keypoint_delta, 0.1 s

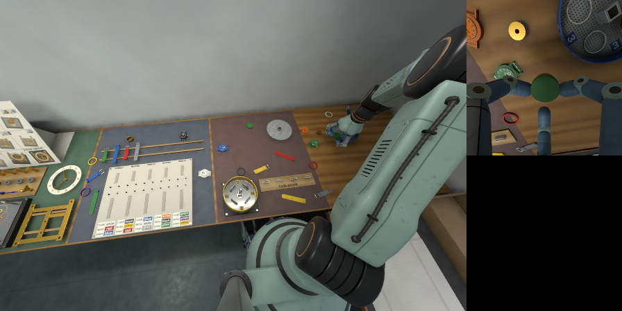R 502 641 421, 0 100 0, 78 0 -62, 36, tips 0 -25 133, 24 15 133, -22 13 131. Base. Head -6 63. Camera 1510, 0 89 46, 100 0 0

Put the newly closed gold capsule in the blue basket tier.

R547510517509500503495500501t500502499i498498499m500500500 B500500500
